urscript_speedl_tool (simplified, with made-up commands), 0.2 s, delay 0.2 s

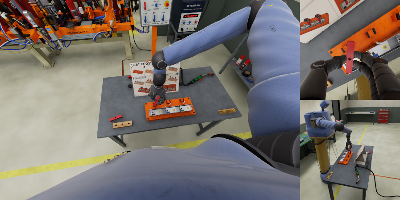R 51 718 440, -1 100 1, 89 1 -46, 14, tips 0 -19 176, 15 18 178, -15 17 178. Base. Head -8 58. Camera 847, 0 85 52, 100 0 0

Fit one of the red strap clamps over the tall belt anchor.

speedl(in_tool([0.018, 0.185, -0.005, 0.00, -0.03, -1.05]), a=5)
rq_move(255)
set_thumb([0.000, 0.000, 0.000])
set_index([0.000, 0.000, 0.000])
set_middle([0.000, 0.000, 0.000])
set_base([0.000, 0.000, 0.00])
set_head([0.00, 0.00])
